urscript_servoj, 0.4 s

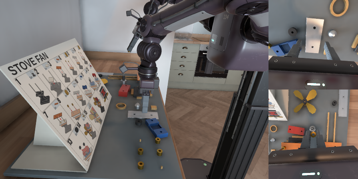R joints 122 35 -108 113 -72 -1 -19, 528 -104 214, 46 5 -89, 12 -99 0, 15. L joints 112 44 -123 110 -69 9 -27, 454 205 60, 0 0 -100, 0 -100 0, 62. Torso joints 776. Base. Camera 499 789 381, -1 -91 -40, -100 -2 5
servoj([2.1350, 0.6131, -1.8780, 1.9694, -1.2582, -0.0234, -0.3359]) # right
rq_move(221) # right
servoj([1.9610, 0.7600, -2.1456, 1.9172, -1.1974, 0.1560, -0.4655]) # left
rq_move(110) # left
set_torso([0.776])
set_base([0.000, 0.000, 0.0000])

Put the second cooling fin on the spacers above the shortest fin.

servoj([2.2545, 0.5258, -1.8294, 2.1796, -1.2356, 0.0684, -0.1372]) # right
rq_move(255) # right
servoj([1.9589, 0.7552, -2.1453, 1.9129, -1.1960, 0.1549, -0.4652]) # left
set_base([0.000, 0.000, -0.0002])
